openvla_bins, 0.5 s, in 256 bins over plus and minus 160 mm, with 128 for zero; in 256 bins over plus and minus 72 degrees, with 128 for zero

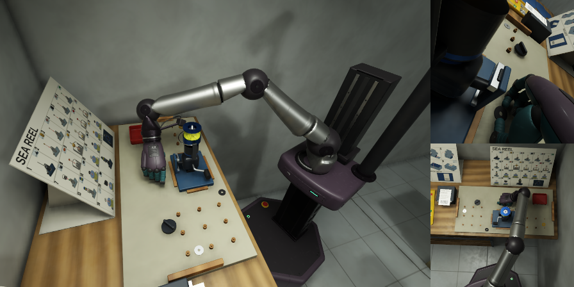R -187 121 782, -6 76 65, 24 64 -73, 10, tips 18 29 107, 18 63 108, 7 44 70, -10 40 62, -21 39 56. Base. Camera 1484, 9 -76 -64

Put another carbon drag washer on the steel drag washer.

131 99 103 128 128 128 0 128 128 128 128 128 128 128 128 125 128 128 126 127 128 126 128 128 128
